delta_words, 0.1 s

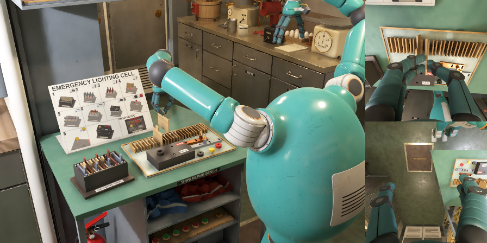R 434 386 1538, 0 100 0, -84 0 -55, 126, tips 0 -75 146, 12 74 147, -12 74 147. L -93 684 1477, -4 100 -3, 87 4 49, 0, tips 0 9 145, 12 -9 146, -12 -8 147. Base. Camera 843, -1 45 89, 100 1 0

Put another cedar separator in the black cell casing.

R right 0 L left 6 up 41 near 10 tipaway 0t500491496i500505498m500507497 B500500500
